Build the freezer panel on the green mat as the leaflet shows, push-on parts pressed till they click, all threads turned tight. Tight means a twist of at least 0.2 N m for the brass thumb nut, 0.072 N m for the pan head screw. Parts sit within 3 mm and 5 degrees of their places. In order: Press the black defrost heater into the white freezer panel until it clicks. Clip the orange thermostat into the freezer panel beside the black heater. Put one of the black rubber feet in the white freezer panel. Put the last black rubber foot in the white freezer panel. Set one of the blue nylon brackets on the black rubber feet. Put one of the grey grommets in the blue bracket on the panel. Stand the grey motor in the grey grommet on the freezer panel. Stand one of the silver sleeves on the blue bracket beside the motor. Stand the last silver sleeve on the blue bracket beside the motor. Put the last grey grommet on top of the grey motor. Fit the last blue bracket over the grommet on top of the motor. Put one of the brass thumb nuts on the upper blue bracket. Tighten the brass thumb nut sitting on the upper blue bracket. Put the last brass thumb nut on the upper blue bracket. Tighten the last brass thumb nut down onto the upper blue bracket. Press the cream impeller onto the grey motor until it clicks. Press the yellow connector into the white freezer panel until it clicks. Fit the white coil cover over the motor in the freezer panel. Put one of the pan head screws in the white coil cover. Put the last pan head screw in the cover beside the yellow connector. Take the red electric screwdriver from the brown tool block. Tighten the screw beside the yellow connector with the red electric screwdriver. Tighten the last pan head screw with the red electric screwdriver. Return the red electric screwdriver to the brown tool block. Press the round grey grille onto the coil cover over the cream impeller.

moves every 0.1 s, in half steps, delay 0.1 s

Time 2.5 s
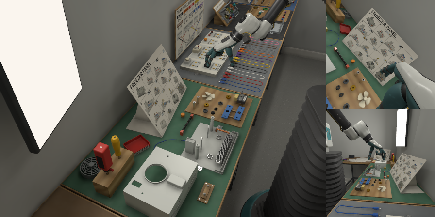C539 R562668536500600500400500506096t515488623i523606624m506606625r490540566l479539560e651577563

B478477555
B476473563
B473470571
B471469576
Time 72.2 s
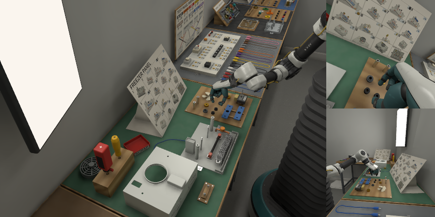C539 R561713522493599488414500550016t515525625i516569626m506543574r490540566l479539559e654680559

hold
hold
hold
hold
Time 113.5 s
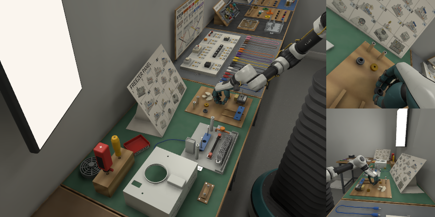C539 R566720530500600499411500546016t515531624i521561625m504562625r488557622l472558609e656681558

R418450391501504498500t501507498m500497499
R408460396
R396468407500502500500i499495499m500496499r500499500l501499500
R389474415
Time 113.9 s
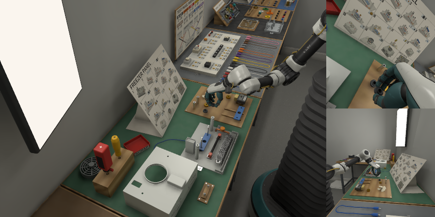C539 R550711511501600500412501548014t515532624i521561625m504561625r488556622l472558609e640684528

R390482415t500507499
R402490407
R441504389t500508498
R487516374501498503500
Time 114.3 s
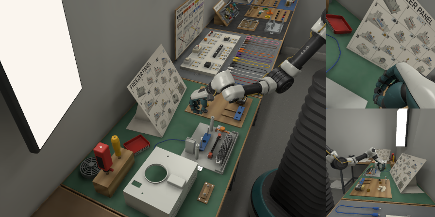C539 R530709494501600500412501548014t515532624i520560625m504560625r488555622l473557609e625674506

R532528371501496503500
R555534379499496502500
R556542405499496502500
R541548434
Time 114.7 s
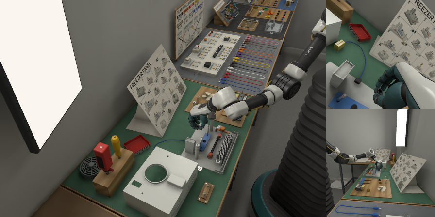C539 R535715470501600500411500546013t515532624i520560625m504560625r488555622l473557609e631673491

R523536466
hold
hold
hold
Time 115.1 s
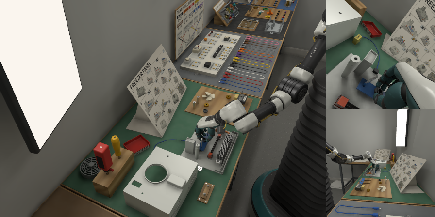C539 R539721464500600501411500545013t515532624i520560625m504560625r488555622l473557609e633673489

hold
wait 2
R504496501
hold
hold
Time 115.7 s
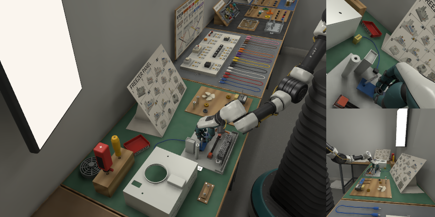C539 R539721464500600500411500545013t515532624i520560625m504560625r488555622l473557609e633673489

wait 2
R504500501
R504504501
R504506501
R502506501
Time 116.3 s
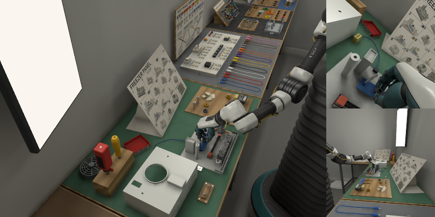C539 R539722464500600500411500545013t515532624i520560625m504560625r488555622l473557609e633674489

R502504501t500506498m501496498
hold
R504496499
hold
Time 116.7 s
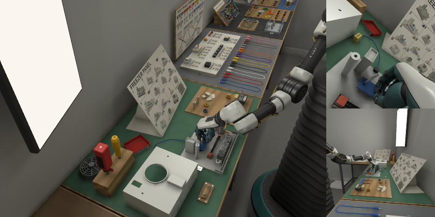C539 R539722464500600500411500545014t515532624i520560625m505560625r488555622l473557609e633674489

hold
hold
hold
hold
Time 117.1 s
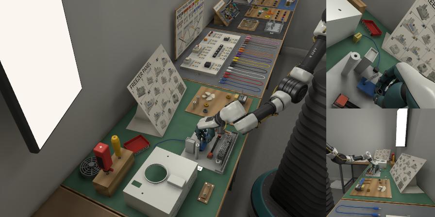C539 R539722464500600500411500545014t515532624i520560625m505560625r488555622l473557609e634674489

Rt500506499i500497499m500498499
Rt500502500i500499500m500499500
Rt500499500i500501500m500501500r500501500l500501500
Rt500497500i500503500m500503500r500504500l500504500
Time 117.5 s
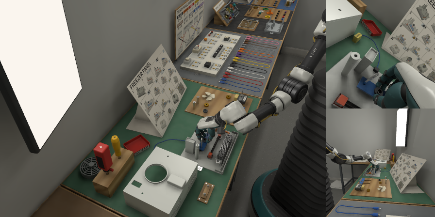C539 R539722464500600500411500545016t515530624i521560625m505561625r488555622l473558609e634674489

Rt500495500i500505500m500505500r500506500l500506500
Rt500491500i500512500m500511500r500512500l500510500
Rt500493500i500509500m500509500r500510500l500510500
Rt500497500r500510500l500510500
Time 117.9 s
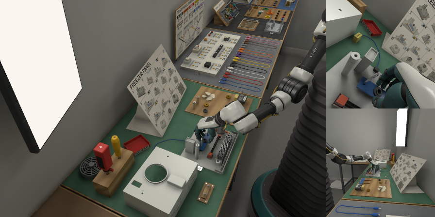C539 R539722464500600500411500545033t515522624i521571625m504570625r488566622l473567609e634674489

Ri500501500m500501500
hold
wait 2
R502494501
R502482501
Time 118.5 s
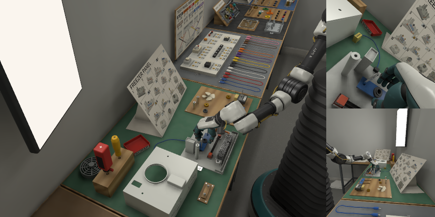C539 R539722464500600500411500545034t515522624i521572625m504571625r488572622l473573609e634674489

R502470501
R503460499
R503462499
R503474499
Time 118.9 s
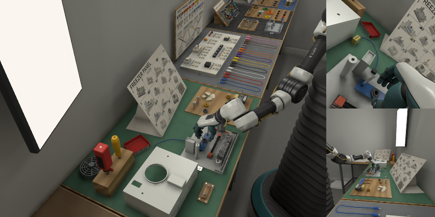C539 R539717464500600500411500545034t515522624i521572625m504571625r488572622l473573609e633674489

R503486499
R503494499
hold
hold
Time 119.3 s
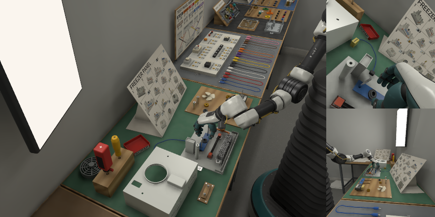C539 R539715464500600500411500545034t515522624i521572625m504571625r488572622l473573609e633673489

Rt500499500i501501500
Rt500492501i501510502m500506501r500495498l500499500
Rt500480502i502521502m500517502r501478485l503486496
Rt500471499i502529499m501528501r502468463l506469480
Rt501473497m502528499r502476454l506468462
Ri501514497m502519498r501491462l503481458
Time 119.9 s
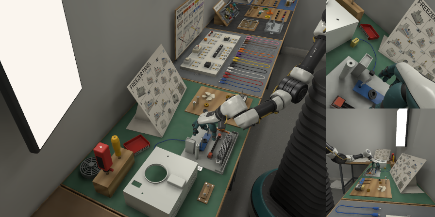C539 R539715464500600500411500545088t515495625i523600626m505598627r490540587l478544590e633673489

Rl501495471
hold
Rr500500498
R512488515t500510501i500488501m500488500r500500498l500500498
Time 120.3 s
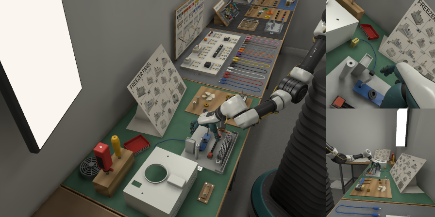C539 R539715464500600500411500545096t515488623i523606624m506606625r490540568l479539561e633673489

R528476540
R548466573i500494500m500489500
R564464598i501500500m499500500
R575472610t500510501i500496501m500496500r500500499l500501499
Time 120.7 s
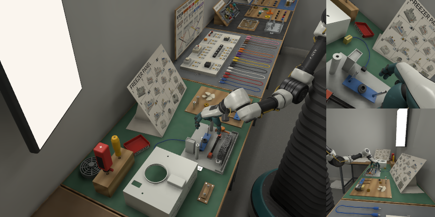C539 R546710476500600500411500545082t515498624i524596625m506594625r490540566l479539560e640680497

R581484615t500502500i500497500m500499500r501500500l500501500
R585498612r500500501
R585506610r500500501
R585510610
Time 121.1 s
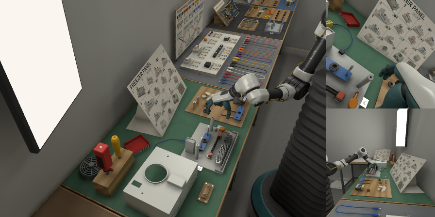C539 R562709497500600500411500545078t515500624i524593625m506593625r490540566l478540560e653689518

R585506610
R588500609
R591492608
R583486594
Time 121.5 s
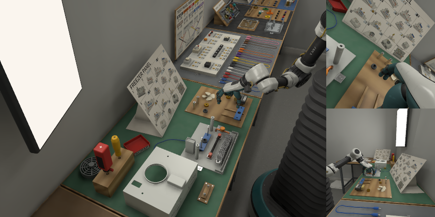C539 R578710518500600500411500545078t515500624i524593625m506593625r490540566l478540560e666687548

R564482570
R548482549
R540482542500500500500
R541488540
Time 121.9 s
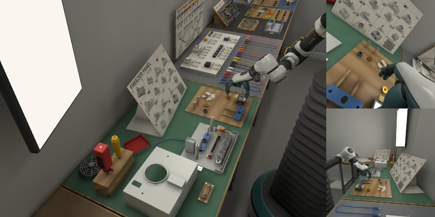C539 R589707531499600500411499545078t515500624i524593625m506593625r490540566l478540560e669671575

R539504540
R536518535
R523518519
R509508503
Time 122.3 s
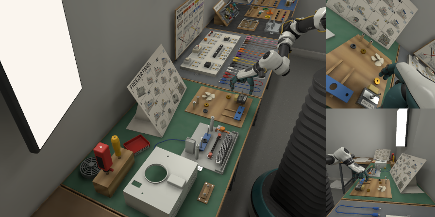C539 R596709538499600500411499545078t515500624i524593625m506593625r490540566l478540560e663648593

hold
hold
hold
hold
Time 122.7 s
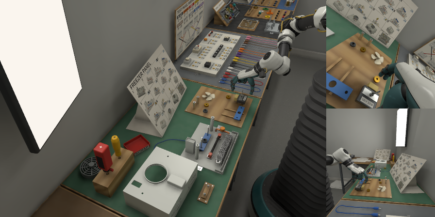C539 R596709538499600500411500545078t515500624i524593625m506593625r490540566l478540560e663648593

R498514495
R498532493501500498500
R499546491499500497500
R501548492
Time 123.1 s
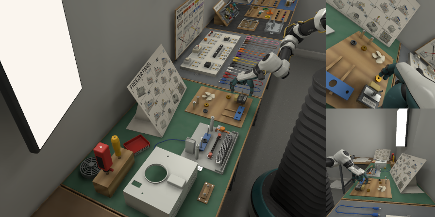C539 R596714538501600500411501545078t515500624i524593625m506593625r490540566l478540560e672660586

R500544494
R499536496
R499522496
hold
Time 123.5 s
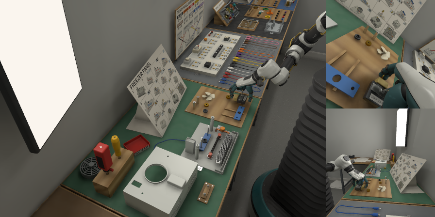C539 R596722537501600500411501545078t515500624i524593625m506593625r490540566l478540560e678668579

hold
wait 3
R498500495
R496500494
hold
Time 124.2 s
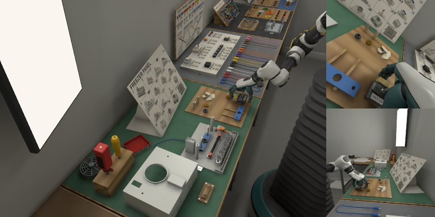C539 R595722537501600500410501545078t515500624i524593625m506593625r490540566l478540560e679669578

hold
R499498497
hold
hold
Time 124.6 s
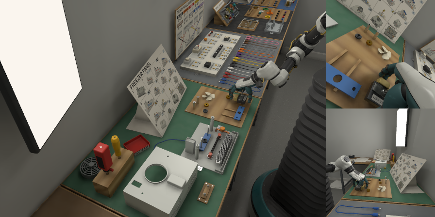C539 R595722537501600500411501545078t515500624i524593625m506593625r490540566l478540560e679669578

R501496498
R502496501
R502496501
hold
hold
